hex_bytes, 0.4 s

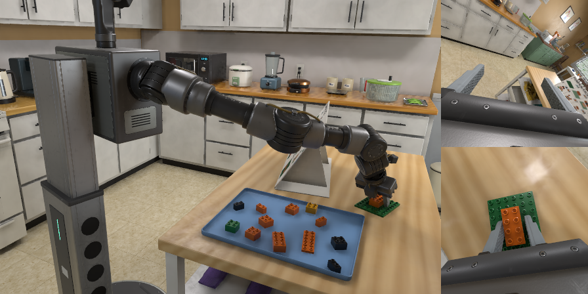R 538 513 1010, 43 82 39, 68 0 -74, 39. L -370 218 1732, 82 28 50, 57 -40 -72, 110. Camera 537, 1 32 95, 100 -2 0

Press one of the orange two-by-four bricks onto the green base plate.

8FD804703800800800A568007FF7FF800800800000
